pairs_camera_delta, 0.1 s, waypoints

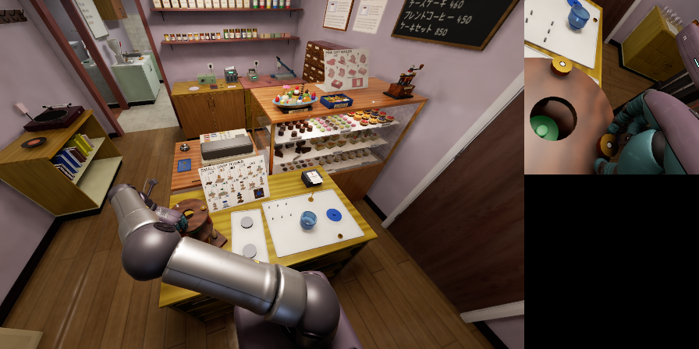R -341 216 717, -1 72 70, 99 8 -8, 20, tips 15 22 124, 15 71 125, 6 43 71, -10 41 62, -21 40 56. Base. Camera 978, 0 -72 -70

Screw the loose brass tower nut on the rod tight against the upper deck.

position x=+0 y=+0 z=-1 rotation rx=+0.3 ry=-19.3 rz=-19.0 grip=-1 thumb thumb_x=-1 thumb_y=+0 thumb_z=+0 index index_x=+0 index_y=+0 index_z=+0 middle middle_x=-1 middle_y=+1 middle_z=+2 ring ring_x=+0 ring_y=+0 ring_z=+1 little little_x=+0 little_y=+0 little_z=+2 | base forward=+0 left=+0 turn_left=+0.0
